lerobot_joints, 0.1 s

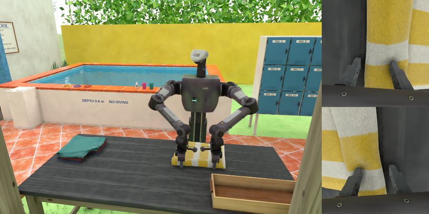R joints 85 18 -115 75 -71 15 57, 459 -108 28, -27 0 -96, 96 0 -27, 49. L joints 86 21 -115 80 -70 13 60, 446 110 28, -25 0 -97, -97 0 25, 52. Torso joints 766. Base. Camera 1750 -45 898, -93 -15 -34, -16 99 -1
{"right_j1.pos": 85.1, "right_j2.pos": 18.4, "right_j3.pos": -114.9, "right_j4.pos": 75.2, "right_j5.pos": -71.3, "right_j6.pos": 14.9, "right_j7.pos": 57.0, "right_grip.pos": 45, "left_j1.pos": 85.6, "left_j2.pos": 20.7, "left_j3.pos": -115.1, "left_j4.pos": 80.5, "left_j5.pos": -70.0, "left_j6.pos": 12.6, "left_j7.pos": 60.0, "left_grip.pos": 47, "t1.pos": 765.6, "forward.pos": 0.0, "left.pos": 0.0, "turn_left.pos": 0.0}

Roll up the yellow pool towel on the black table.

{"right_j1.pos": 84.2, "right_j2.pos": 17.8, "right_j3.pos": -115.3, "right_j4.pos": 73.8, "right_j5.pos": -70.7, "right_j6.pos": 14.7, "right_j7.pos": 56.4, "right_grip.pos": 44, "left_j1.pos": 84.8, "left_j2.pos": 20.2, "left_j3.pos": -115.5, "left_j4.pos": 79.2, "left_j5.pos": -69.3, "left_j6.pos": 12.2, "left_j7.pos": 59.5, "left_grip.pos": 47, "t1.pos": 765.3, "forward.pos": 0.1, "left.pos": 0.0, "turn_left.pos": 0.0}
